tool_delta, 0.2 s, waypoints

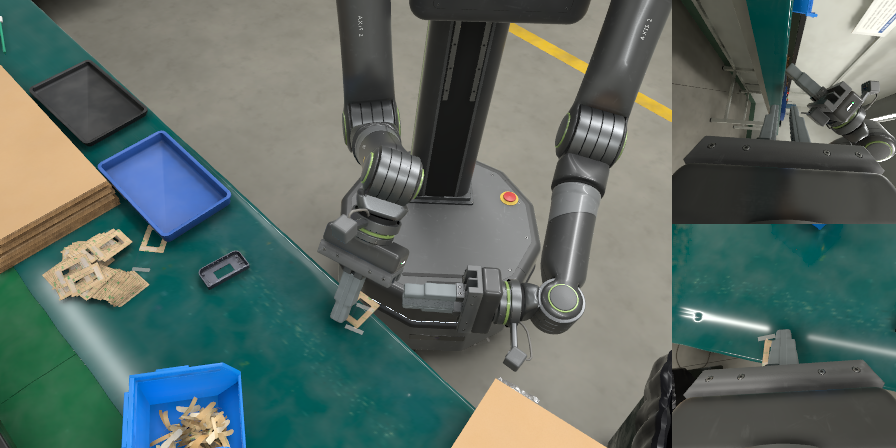R 12 798 481, -31 81 -50, -85 0 53, 0. L 115 811 516, -100 0 8, 0 -100 0, 16. Camera 814, 0 78 62, 100 -1 0

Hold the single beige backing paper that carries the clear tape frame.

R501500501500499500500 L500500501
